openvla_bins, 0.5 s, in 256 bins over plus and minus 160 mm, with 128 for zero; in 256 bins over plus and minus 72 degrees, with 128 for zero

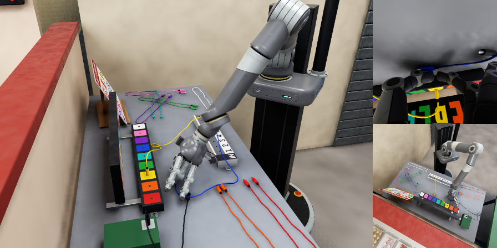R -54 197 1137, -56 79 23, 8 33 -94, 3, tips 0 -13 156, 30 122 159, 0 13 160, -30 125 157. Base. Camera 1535, -1 -88 -48

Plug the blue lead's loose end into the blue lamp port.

153 117 142 128 128 128 10 128 129 128 128 128 128 128 128 128 128 128 128 128 128 128
